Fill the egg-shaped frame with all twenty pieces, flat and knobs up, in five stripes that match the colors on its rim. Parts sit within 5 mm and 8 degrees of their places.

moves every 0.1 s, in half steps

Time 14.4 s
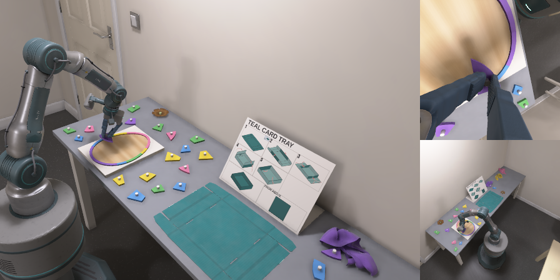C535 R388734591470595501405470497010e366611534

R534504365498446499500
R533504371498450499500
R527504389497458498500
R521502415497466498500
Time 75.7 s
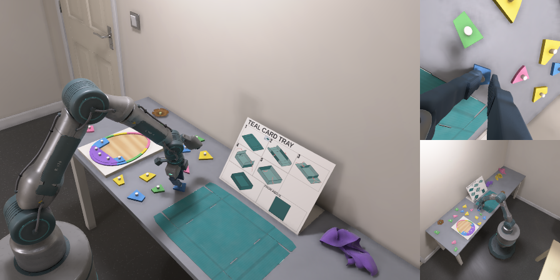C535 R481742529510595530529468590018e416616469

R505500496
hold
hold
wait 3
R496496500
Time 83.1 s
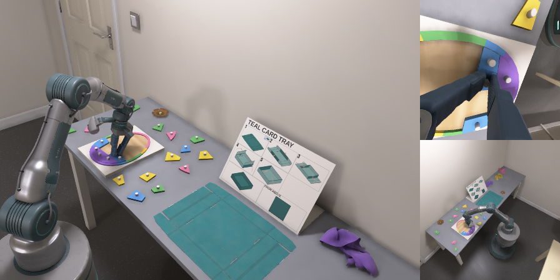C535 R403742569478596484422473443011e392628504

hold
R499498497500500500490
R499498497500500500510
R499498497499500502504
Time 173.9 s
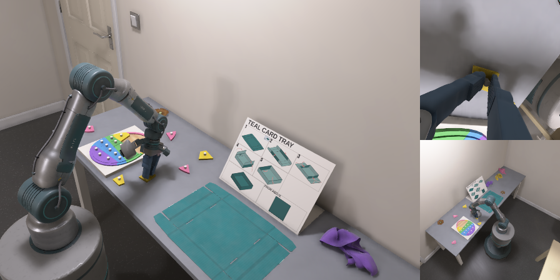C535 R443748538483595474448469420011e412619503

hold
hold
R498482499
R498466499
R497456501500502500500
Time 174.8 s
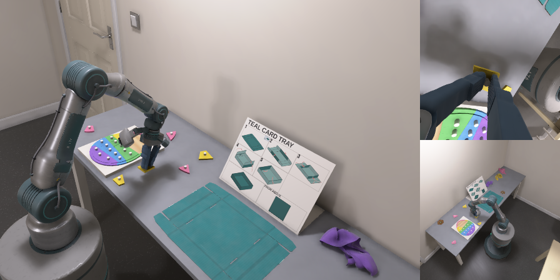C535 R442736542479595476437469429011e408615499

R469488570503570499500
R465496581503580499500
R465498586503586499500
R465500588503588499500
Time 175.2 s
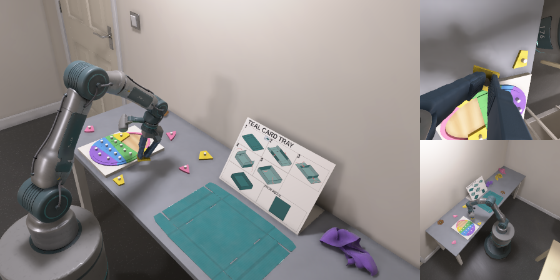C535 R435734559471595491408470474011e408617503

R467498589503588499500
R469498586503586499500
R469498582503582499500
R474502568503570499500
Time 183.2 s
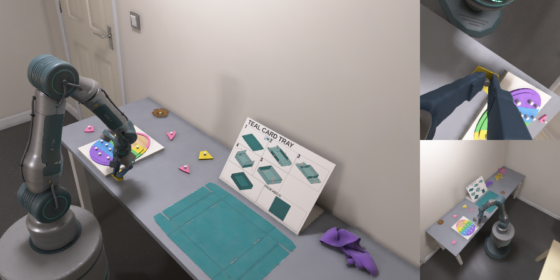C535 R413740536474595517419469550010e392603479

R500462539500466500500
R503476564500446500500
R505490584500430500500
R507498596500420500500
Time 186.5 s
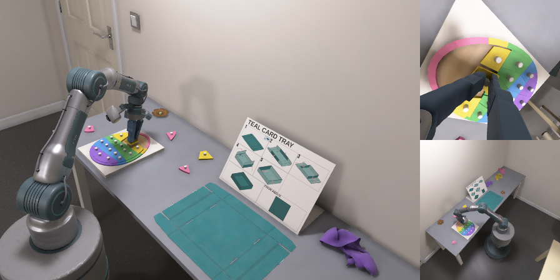C535 R419738591486596475454471416010e399633528

R501516498
R499514497502498501500
R499512497
R500508493
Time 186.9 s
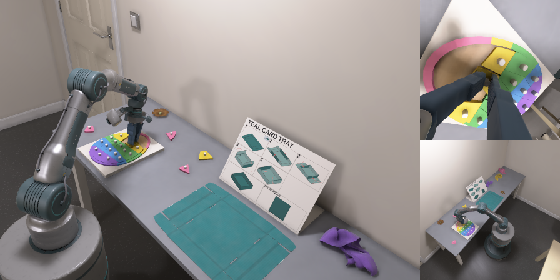C535 R419742591486596475455472416010e400634529

R499504490
R499500490
R500500493
hold
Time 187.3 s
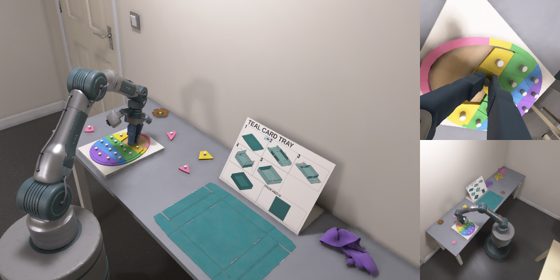C535 R419742590486596476454472415010e400633528

hold
hold
R498500496498500499510
R498500496498500499504
hold
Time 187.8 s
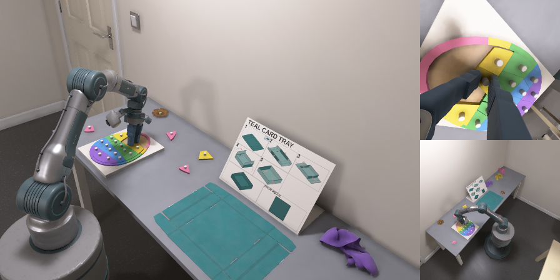C535 R419742590487596475454472416020e399633528

hold
hold
hold
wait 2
R501484498
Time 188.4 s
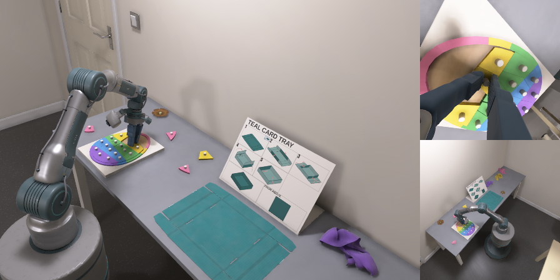C535 R419743590487596475454471416014e399633528

R501472498
R503466499502502501500
R508466498500506500503
R528472495500516500500
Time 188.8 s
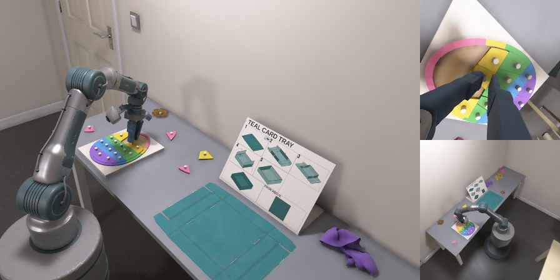C535 R420737590486596475453472417014e399631526

R550480494499528502500
R579490490499544502500
R605498489499558502500
R623500487499568502500
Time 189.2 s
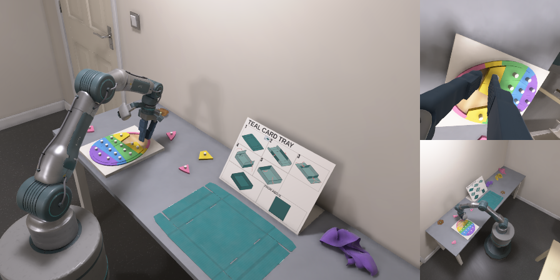C535 R436734588478596480430470435017e410633524

R629502489500572500500
R630504487500572500500
R632508488500572500500
R633514489500572500500
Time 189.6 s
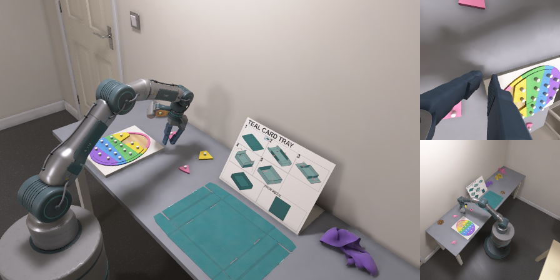C535 R465736585470595494407469482017e427642520

R632518491501572498500
R630518491501572498500
R625518491503568499500
R606516492503556499500
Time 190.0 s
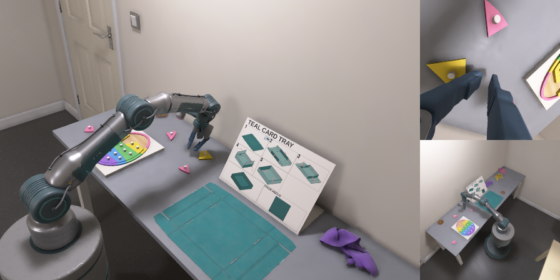C535 R493740583470595511411468532017e443654516

R582512494501544498500
R548504497501528498500
R521500500501514498500
R504498500
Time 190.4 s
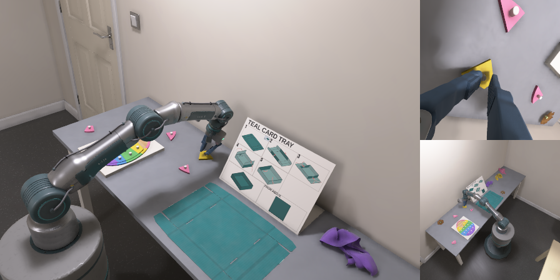C535 R506742581473595518421467551017e449662513

hold
hold
R497496501501500498500
hold
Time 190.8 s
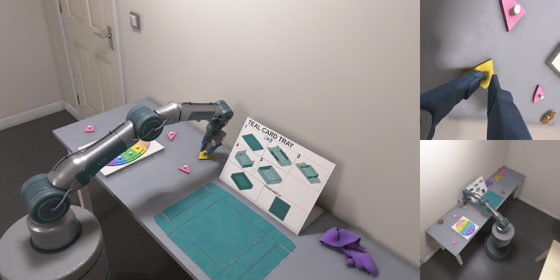C535 R506742581473595518421468552017e449662513

hold
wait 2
R497496498
R494496499
hold
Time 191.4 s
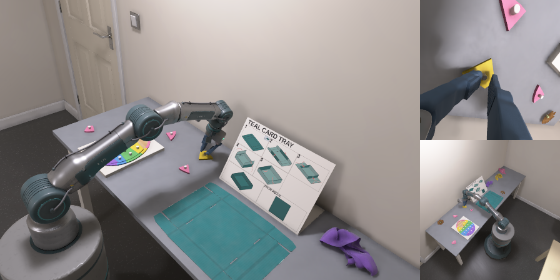C535 R506742582474595518421468552017e448661513

hold
hold
R497508498
R497520498
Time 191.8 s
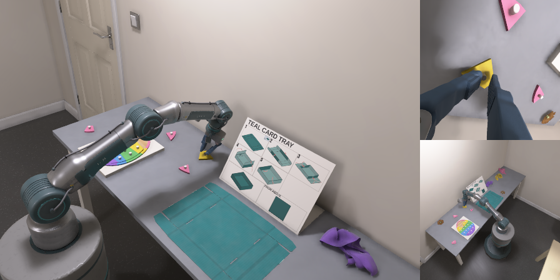C535 R506743582474595518420468552017e448661513

R497524498
R498518499
R498510499
hold
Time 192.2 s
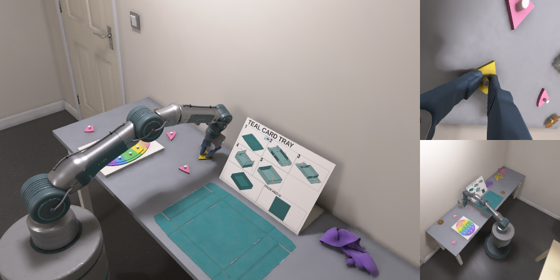C535 R506747582474595518421468552017e449663514

R497498498
R497498498500500500490
hold
hold
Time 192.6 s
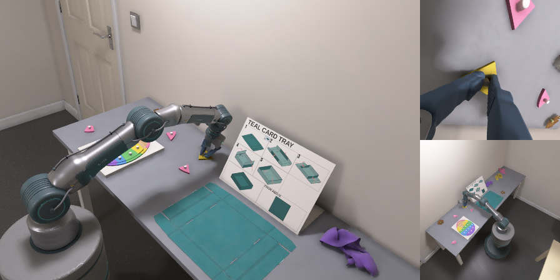C535 R506748582474595518421468552011e449663514

hold
hold
hold
R497482498
R496466500
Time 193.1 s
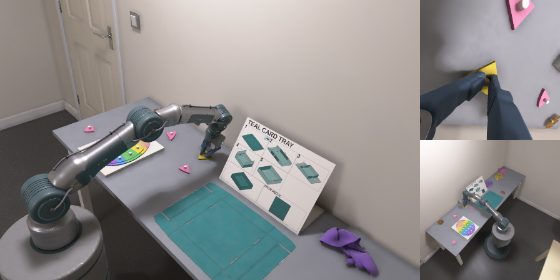C535 R506747582473595518421468552011e449663514

R496454500501498498500
R490452501500494500500
R471454502500484500500
R449462508498470499500
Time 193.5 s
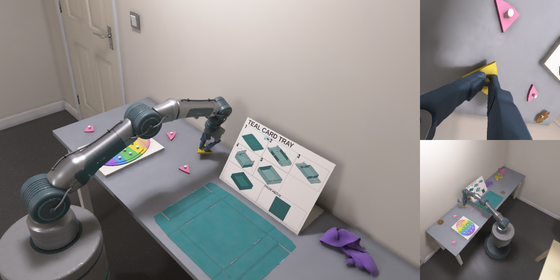C535 R503737582473595517418468547011e447658514

R419474513498450499500
R396488516500436500500
R382494517500426500500
R377494517497422501500
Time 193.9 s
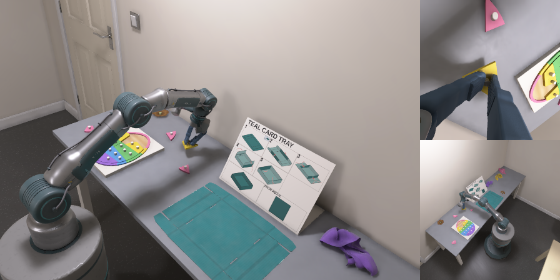C535 R483734586470595504405469506011e437650519

R375496520497422501500
R377496521500422500500
R378496520500420500500
R381496519498420499500
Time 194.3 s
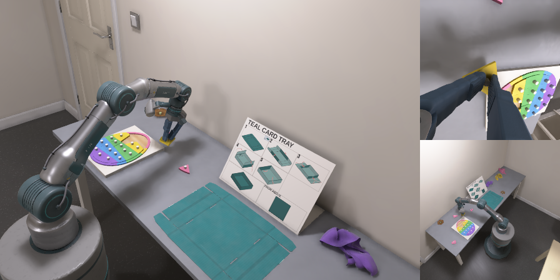C535 R457734591474595485418470452011e422644526

R381498522498422499500
R381498522500422500500
R384496521500424500500
R390496522500428500500
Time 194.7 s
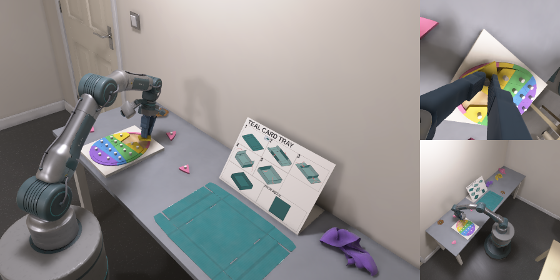C535 R431734597488596473459470414011e405639531

R408502519500438500500
R429504515500452500500
R457504507502472501500
R480502502502486501500
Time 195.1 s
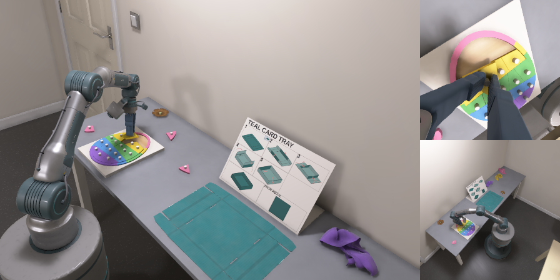C535 R416735601499595470492470405011e394638534

R496500500
hold
hold
R499498497
hold
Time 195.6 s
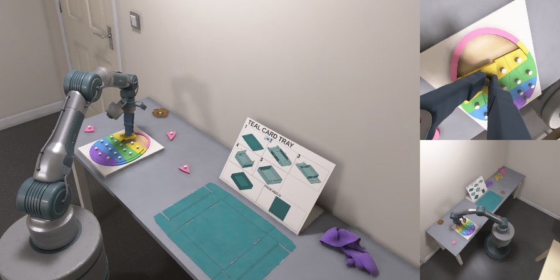C535 R415736601499596471494471405011e394638534

hold
R502498497
R504498498
hold
hold
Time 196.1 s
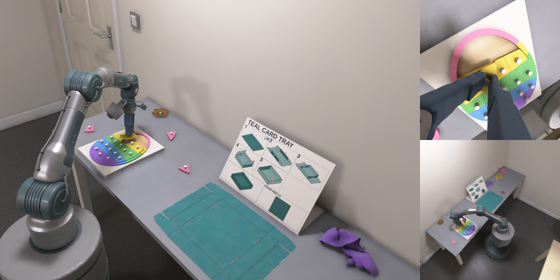C535 R415736601499596471494471405011e394638534

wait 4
R501506498500498500500
R501516498
R501520498
R501516498
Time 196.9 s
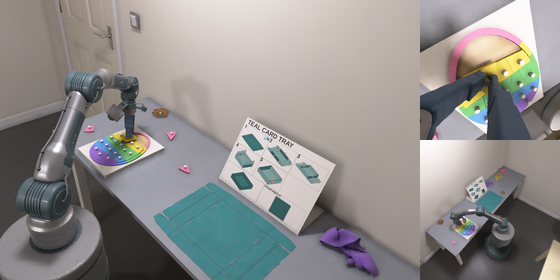C535 R415739601499595470495470405011e394639535

R501514498
R500512496
R497508494
R493502492
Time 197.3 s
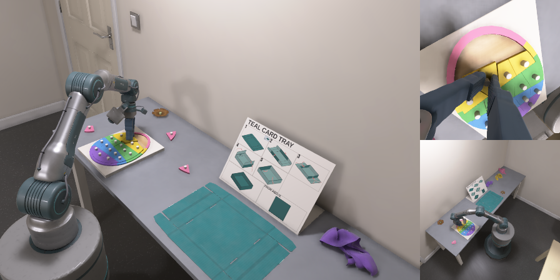C535 R415742600499595470495470405011e394640536

R492498493
R493498492
R495500493
R499500495
